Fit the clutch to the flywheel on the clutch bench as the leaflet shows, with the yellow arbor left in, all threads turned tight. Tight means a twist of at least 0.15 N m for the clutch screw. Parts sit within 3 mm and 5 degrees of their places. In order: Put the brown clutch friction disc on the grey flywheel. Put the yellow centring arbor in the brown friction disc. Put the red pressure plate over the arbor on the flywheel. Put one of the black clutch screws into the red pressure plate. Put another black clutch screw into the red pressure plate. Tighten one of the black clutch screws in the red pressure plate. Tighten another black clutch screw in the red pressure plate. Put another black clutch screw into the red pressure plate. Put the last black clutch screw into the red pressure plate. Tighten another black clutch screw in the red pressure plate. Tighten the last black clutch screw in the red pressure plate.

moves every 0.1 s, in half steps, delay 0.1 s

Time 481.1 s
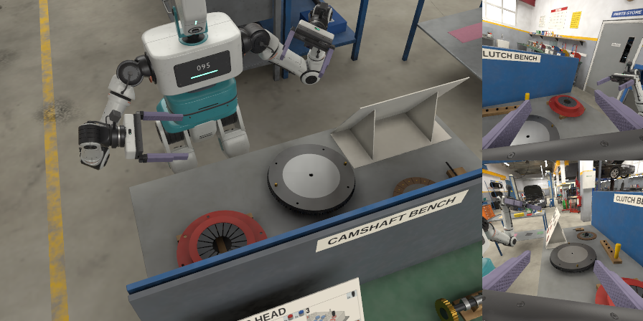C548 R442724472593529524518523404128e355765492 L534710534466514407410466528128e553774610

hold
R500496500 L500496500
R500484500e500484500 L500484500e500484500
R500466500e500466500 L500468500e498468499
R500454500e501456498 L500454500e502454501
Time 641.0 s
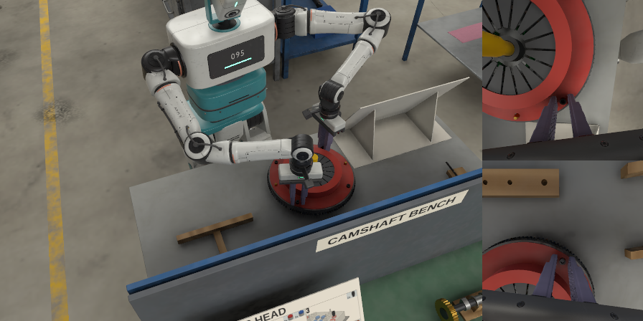C548 R528788454500600500401500489022e454727462 L557787514500600500441500581022e599696571

R502500501500412500500 L500500500499400502500e501504504
R500502500500416500500 L499500502499408502500
R500498500500448500500 L501498498500442500500
L500502500500480500500
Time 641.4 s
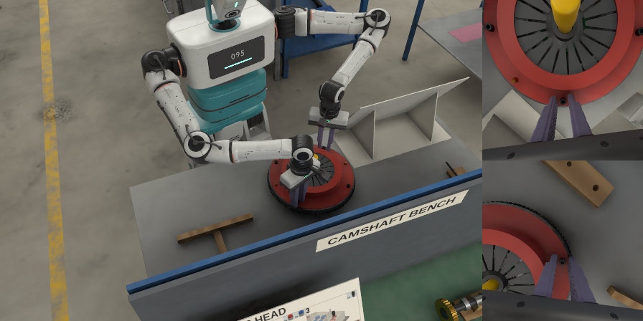C548 R529788453500600500429500430022e454725461 L557787514500600500402500519022e599697572

hold
R501500498500500500478 L499500502500500500478
hold
hold
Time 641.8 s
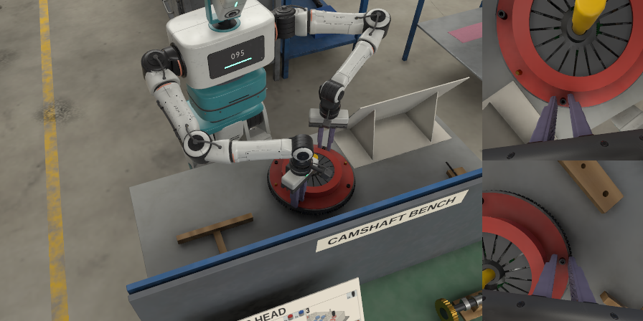C548 R528788454500600500434500425022e454725461 L557788514500600500400500510022e599697572

hold
hold
L501500498
R500498500500506500500 L501500498500508500500
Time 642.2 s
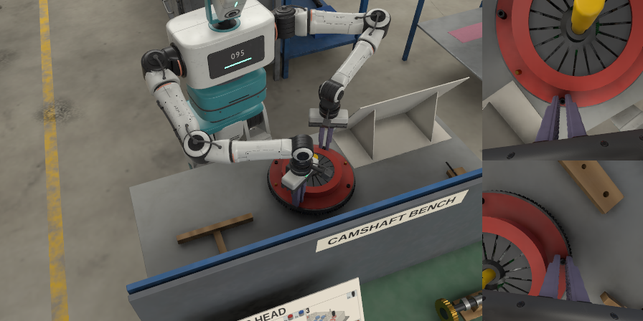C548 R529788454500600500434500425011e454725461 L557788514500600500400500510012e599697572

R500498500500538500500 L501500498500544500500
R500498500500572500500 L501500498500580500500e499492496
R500498500500586500500e500512506 L501500498500596500500
R500498500500588500500 L501500498498600499500e499490498
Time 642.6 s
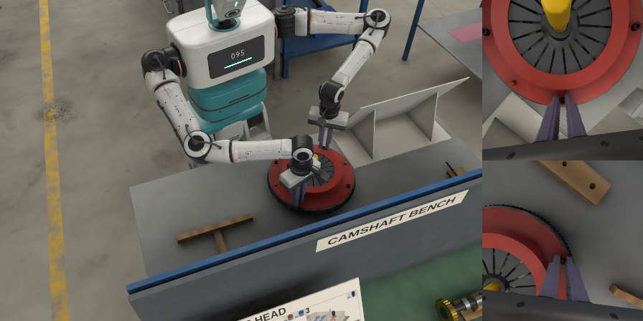C548 R529788454500600500416500446011e454725462 L557788514500600500409500541012e599697572

R498498499500588500500 L501500498498600499500
R498498499500588500500 L501500498500602500500
R498498499500590500500 L501500498501602498500
R498498499500590500500 L501500498498600499500
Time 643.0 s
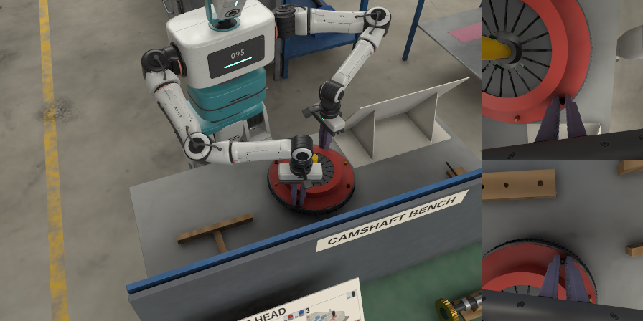C548 R529788454500600500401500510011e454729463 L557788514500600500463500593012e599695571

R498498499500588500500 L500500500498600499500
R498498499499588502510e507518512 L500500500500600500510e499490498
R498498499501590502500 L500500500501600498500
R498498499502584501500 L500500500501594498500
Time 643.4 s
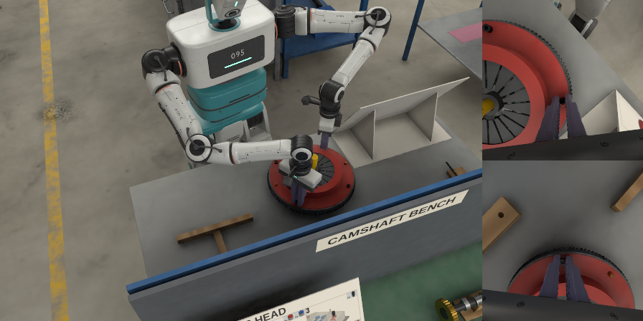C548 R529788454500600500429500571011e455732465 L557788514500600500537500593012e599695571

R498498499500552500500 L500500500500558500500
L500500500500520500500
L500500500
hold
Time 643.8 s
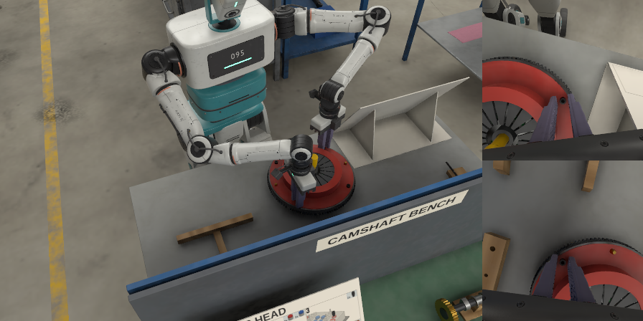C548 R528787453500600500463500593021e456734466 L557788514500600500574500567022e599694571

hold
hold
R500500500500462500500 L500500500500458500500
R500500500500424500500 L500500500500414500500e501502502
R500500500500412500500 L500500500500400500500
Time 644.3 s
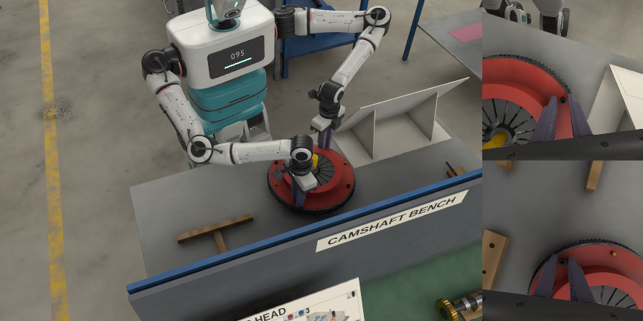C548 R529788454500600500452500588021e456733466 L557788514500600500565500576022e599695571

R500500500500412500500 L500500500499400502500
R500500500500412500500 L500500500499400502500e501502504
R500500500500412500500 L500500500500400500500
R500500500501412498500 L500500500500398500500
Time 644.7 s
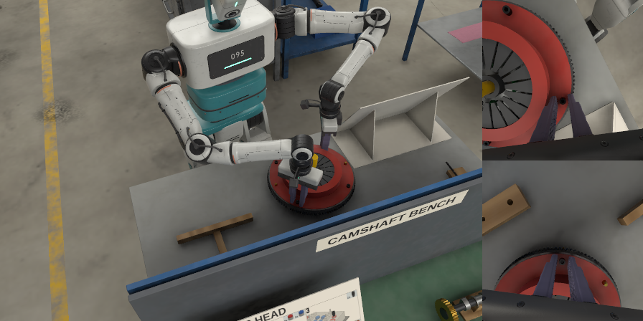C548 R529788454500600500408500539021e455730464 L557788514500600500494500600022e599695571

R501500498501410498500 L500500500500398500500
R500500500500410500500 L500500500500400500500e500500500
R500500500500412500500 L500500500500400500500
R500500500500412500500 L500500500500400500500
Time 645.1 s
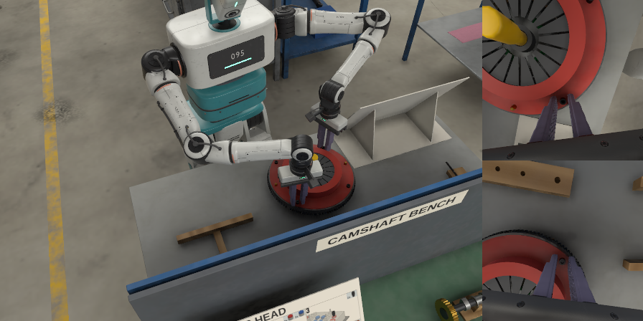C548 R529788454500600500404500472021e454727462 L557788514500600500426500568022e599696572

R500500500500418500500 L500500500500406500500
R500498500500448500500 L500500500498442499500
L500500500500480500500
hold
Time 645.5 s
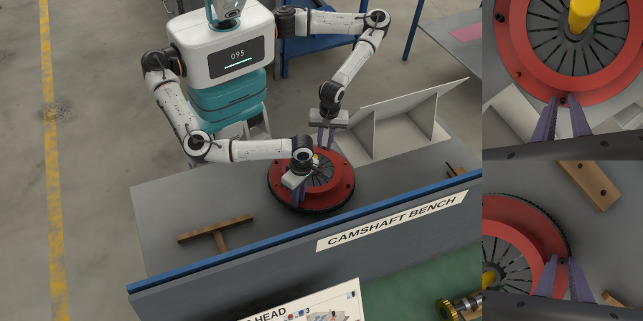C548 R529787454500600500434500425021e454724461 L557787514500600499401500511022e599698572

R500502500500500500478 L500500500500500500478
hold
hold
hold
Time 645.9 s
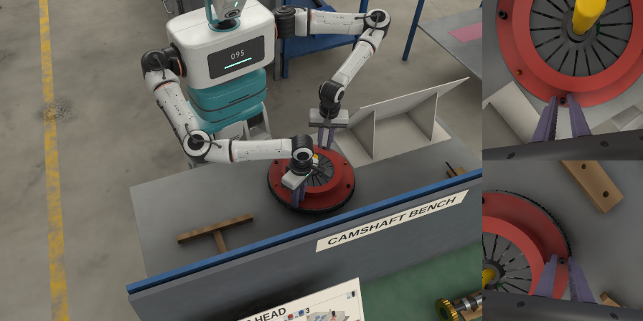C548 R528788454500600500435500424016e454724461 L557787514500600500400500510013e599698572

R500500500500508500500 L500500500500508500500
R500500500500538500500e503510505 L500500500500544500500e499492498
R500500500500572500500 L500500500500580500500
R500500500500586500500 L500500500501596498500
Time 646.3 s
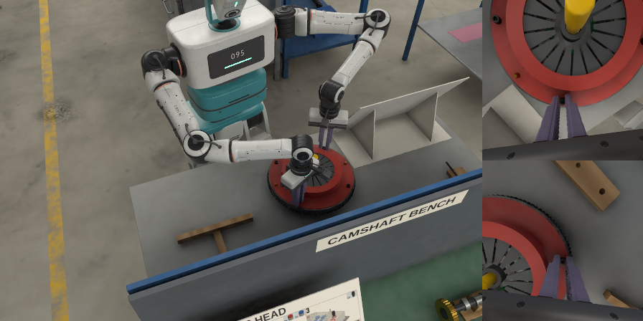C548 R529788454500600500426500433012e454725461 L557787514500600500403500524012e599697572

R500500500500588500500 L502500501501600498500
R498500499500588500500 L502500501500602500500e499490498
R498500499500590500500 L502500501500602500500
R498500499500590500500 L502500501500600500500
